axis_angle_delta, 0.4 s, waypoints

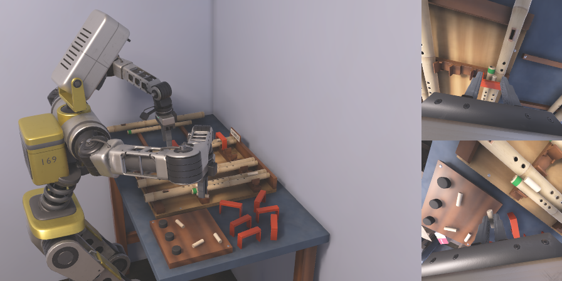R 369 -239 106, 0 -1 -100, 74 67 0, 11. L 407 148 112, 6 -1 -100, 10 100 0, 40. Base. Camera -226 -1457 988, 41 79 -45, 89 -46 0

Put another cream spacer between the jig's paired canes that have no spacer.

right position: 2.9 11.2 0.2; rotation: 0.00 0.01 1.00 22.8; gripper: 0.7
left position: 3.6 14.5 0.0; rotation: -0.02 -1.00 -0.02 2.4
base: 0.0 0.0 0.0
